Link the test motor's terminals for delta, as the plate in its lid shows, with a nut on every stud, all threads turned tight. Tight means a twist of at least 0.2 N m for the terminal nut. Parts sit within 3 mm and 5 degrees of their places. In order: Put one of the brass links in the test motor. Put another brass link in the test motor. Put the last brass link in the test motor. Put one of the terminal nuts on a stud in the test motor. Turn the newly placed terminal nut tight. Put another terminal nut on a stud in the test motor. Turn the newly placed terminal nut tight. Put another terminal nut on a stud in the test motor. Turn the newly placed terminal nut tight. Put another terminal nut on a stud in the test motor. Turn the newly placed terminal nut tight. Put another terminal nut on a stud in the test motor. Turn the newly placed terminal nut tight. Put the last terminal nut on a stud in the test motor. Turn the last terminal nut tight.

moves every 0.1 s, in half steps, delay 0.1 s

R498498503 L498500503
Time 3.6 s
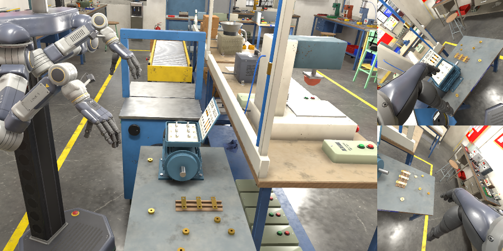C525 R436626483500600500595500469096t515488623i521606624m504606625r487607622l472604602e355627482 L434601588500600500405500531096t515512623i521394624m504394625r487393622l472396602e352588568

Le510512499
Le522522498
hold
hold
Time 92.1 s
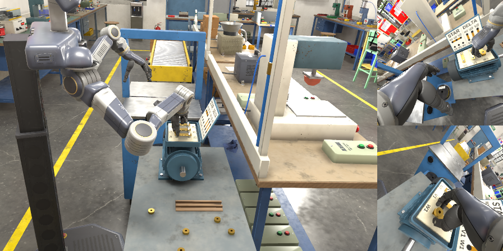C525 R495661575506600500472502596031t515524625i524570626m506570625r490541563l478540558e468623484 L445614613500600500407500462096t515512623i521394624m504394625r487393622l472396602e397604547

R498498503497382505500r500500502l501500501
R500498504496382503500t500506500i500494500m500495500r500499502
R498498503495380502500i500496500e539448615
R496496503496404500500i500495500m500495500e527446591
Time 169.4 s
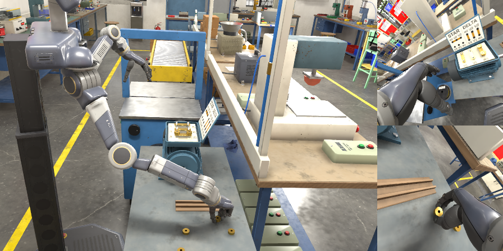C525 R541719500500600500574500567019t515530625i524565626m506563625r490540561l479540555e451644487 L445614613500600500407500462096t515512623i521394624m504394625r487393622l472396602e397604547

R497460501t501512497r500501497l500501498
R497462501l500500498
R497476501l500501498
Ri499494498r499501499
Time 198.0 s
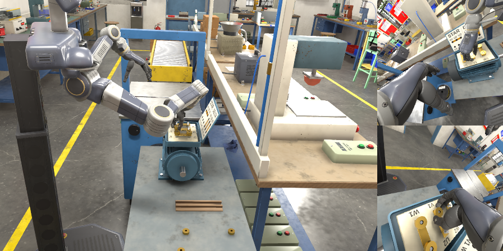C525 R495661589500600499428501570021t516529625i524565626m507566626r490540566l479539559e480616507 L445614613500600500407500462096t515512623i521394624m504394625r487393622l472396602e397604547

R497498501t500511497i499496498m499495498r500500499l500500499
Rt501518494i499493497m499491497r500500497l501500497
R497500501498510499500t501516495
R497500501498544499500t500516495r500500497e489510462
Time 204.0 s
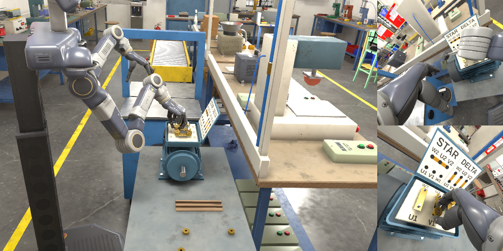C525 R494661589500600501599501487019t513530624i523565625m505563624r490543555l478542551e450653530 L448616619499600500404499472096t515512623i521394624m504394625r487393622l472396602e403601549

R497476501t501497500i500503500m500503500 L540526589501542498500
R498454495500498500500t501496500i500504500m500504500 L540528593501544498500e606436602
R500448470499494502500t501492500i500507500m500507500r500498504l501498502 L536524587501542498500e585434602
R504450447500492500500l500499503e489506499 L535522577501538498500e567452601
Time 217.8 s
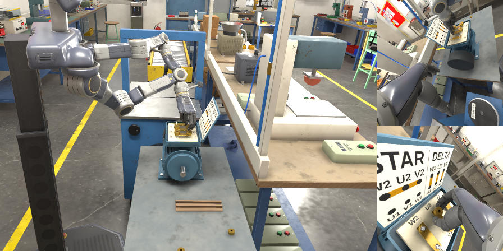C525 R508661591499600501549501413026t516525624i524567626m507567625r490543556l478542551e430634576 L481636685500600500433500574096t515512623i521394624m504394625r487393622l472396602e443583636

R500498496501380498500i499500500m500501500
R500498496501380498500
R500498496501382498500m500499500
R500498496500382500500i500502500m500501500r500499502l500499501
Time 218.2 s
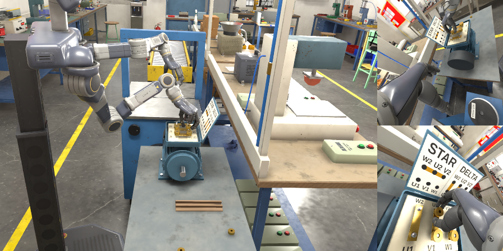C525 R508661591499600500599501485029t516524624i524567625m507569625r490543556l478542551e421648564 L481636685500600500433500574096t515512623i521394624m504394625r487393622l472396602e443583636

R498498495500382500500r500499504l500499504
R498500495502382501500m500501500r500498507l500499503
R499500497502382501500t499500500l501499505
R501498498502380501500t499504500i500496500m500495500r500499506l501499506
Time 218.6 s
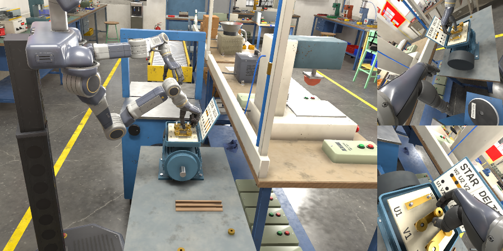C525 R508661590499600499566501575030t516524624i524569625m507570625r490541561l478540554e433650557 L481636685500600500433500574096t515512623i521394624m504394625r487393622l472396602e443583636

R499498497502380501500r500500504
R498498495502408501500t500504500i500496500m500495500
R498498495502456501500t501500500i500501500m499500500
R497498496500488500500t500504499i500499499m499499499r500500499l500500499
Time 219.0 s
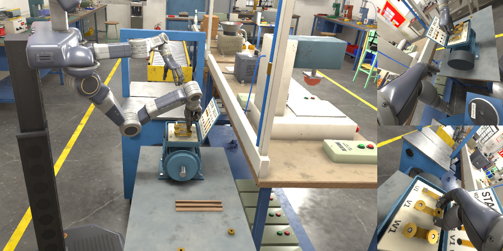C525 R509661590500600499498501600023t515527624i524565625m507565625r490540566l479539560e446644556 L481636685500600500433500574096t515512623i521394624m504394625r487393622l472396602e443583636

Rt501508498i500497499m499497498r500500497l500500497
Rt501511497i499495499m500495498
R498500499500528500500t501516496i499493499m500493498r500500497l501500497
R498500499499574502500t501519494i499491498m500491497r500500497l501501498e447526509
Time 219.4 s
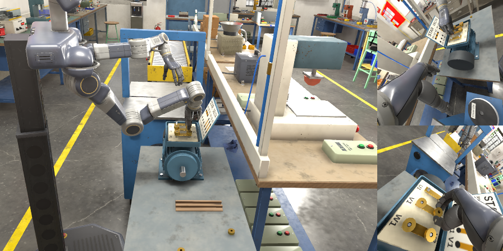C525 R509660590500600499496501600020t515529624i524564625m506564624r490540563l479540557e447644556 L481636685500600500433500574096t515512623i521394624m504394625r487393622l472396602e443582636

R498498499500606500500t502521493i499491497m500490496l501501498
R497500501500618500500r500500497l500500498
R498500499500618500500t503522493i498490497m500489496l500500498e428522506
R498500499500618500500r500501497l500500498
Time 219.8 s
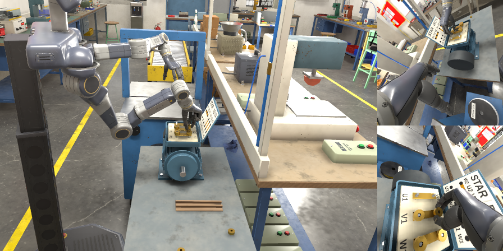C525 R508661590499600499561501579018t515530624i524562624m506564624r490540560l479540555e432651557 L481636685500600500433500574096t515512623i521394624m504394625r487393622l472396602e443583636

R498500499498620499500i498491497m499489496l500501498
R497500501498620499500t503519493i499492497r500501498l500501498
R497500501498618499500t502517495i499492498m499490497r500501498
R498500499500618500500t502516495i499493498m500491497l500501499
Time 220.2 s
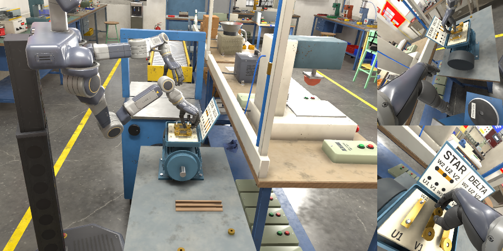C525 R508661590499600501600501501018t515530624i523563625m506564625r490541557l479541552e422650561 L481636685500600500433500574096t515512623i521394624m504394625r487393622l472396602e443583636

R498500499499618502500t502515495r499501499
R498500499499620502500t502514496i499494498m500492497r499502499
R498500499499620502500t502513496
R498500499499620502500t502512497i499495499
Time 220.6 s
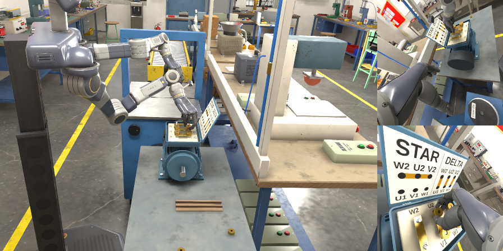C525 R509661590500600502564501423018t515530624i524563625m506564625r490542556l478542551e427638573 L481636685500600500433500574096t515512623i521394624m504394625r487393622l472396602e443583636

R498498499499592502500t501506499i499497500m500496499r500499500
R498498499499542502500t501500500i500499500m500499500r500499500
R498500499501484503500t500499500i500501500m500501500e490504501
R497500498501428503500t500497500i500503500m500502500
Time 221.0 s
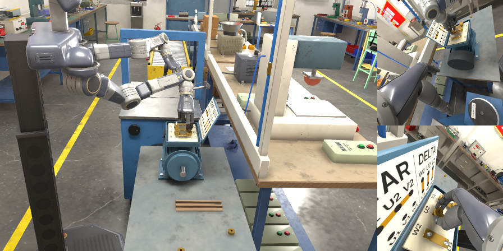C525 R509661590501600500506500400020t514529624i524563625m506565625r490542556l478542551e439624579 L481636685500600500433500574096t515512623i521394624m504394625r487393622l472396602e443583636

R496500500499394502500t500496500i500504500m500503500
R497498498500382500500
R497498496500382500500m500502499
R498498495500382500500
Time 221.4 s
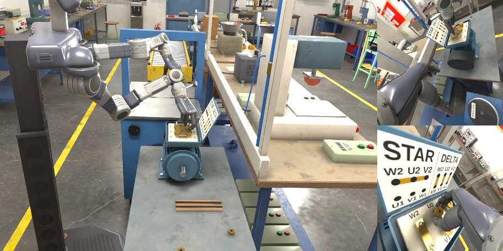C525 R508661591499600501568501427027t515525624i524567625m506569626r490542556l478542551e427639573 L481636685500600500433500574096t515512623i521394624m504394625r487393622l472396602e443583636

R498498495500382500500i500501500m500501500r500498503l500500502
R499498497500382500500r500498506l501498505e498534455
R500498496500382500500t500499500i500502500r500499505l500499503
R498498495500382500500r500500503l501498505
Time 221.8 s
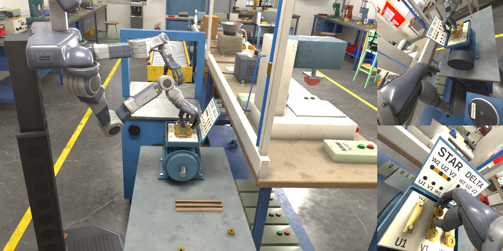C525 R508661591499600500600501507029t515525624i524568625m506570625r490541559l478541553e422650561 L481636685500600500433500574096t515512623i521394624m504394625r487393622l472396602e443583636

R498500495502382501500r500500502
R500500496502382501500r500500502
R501500498502382501500t500504500i500495500m500495500r500500504l500500502e582466505
R499498497501380503500l500500502
